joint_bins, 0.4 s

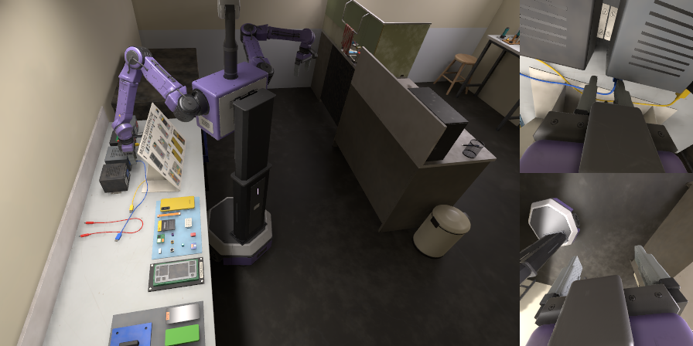R joints 112 20 -106 116 -146 107 8, 78 -614 325, 0 0 -100, 0 -100 0, 94. L joints 128 6 -36 123 78 -30 -30, 322 449 78, 0 0 -100, 85 -53 0, 32. Torso joints 831. Base. Camera -898 846 1154, 46 -54 -71, -72 -69 6

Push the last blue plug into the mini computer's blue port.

128 129 129 127 129 128 128 255 137 171 92 138 147 132 98 86 128 128 128 128
